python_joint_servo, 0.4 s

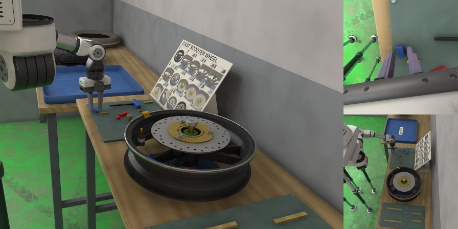R joints -112 98 106 108 87 72 -98, 472 415 24, 0 -1 -100, 97 24 0, 27. Torso joints 644. Base. Camera 249 -801 541, 38 83 -40, 92 -38 8
arm.servo_j([-1.962, 1.713, 1.856, 1.882, 1.514, 1.261, -1.707])
arm.gripper.move(0.027)
torso.move(0.644)
base.move(0.000, 0.000, 0.000)

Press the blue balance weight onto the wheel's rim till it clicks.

arm.servo_j([-1.958, 1.702, 1.870, 1.879, 1.528, 1.249, -1.708])
arm.gripper.move(0.000)
